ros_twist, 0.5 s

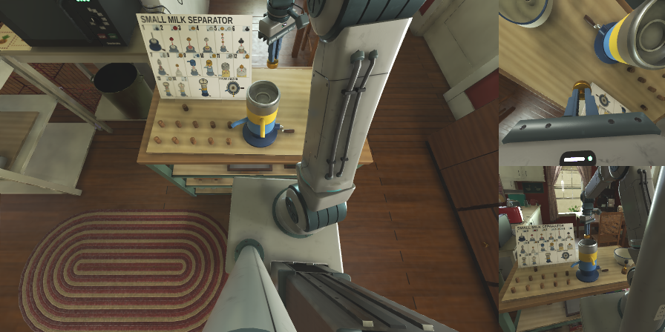R 552 101 248, 0 -1 -100, -71 71 0, 11. Base. Head 3 69. Camera -21 153 678, 36 2 -93, 5 -100 0

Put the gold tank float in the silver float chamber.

twist: {linear: {x: -0.184, y: 0.032, z: 0.115}, angular: {x: 0.00, y: -0.01, z: -0.72}}
gripper: {position: 0.008}
cmd_vel: {linear: {x: 0.000, y: 0.000}, angular: {z: 0.000}}
head: {pan: 0.00, tilt: 0.00}
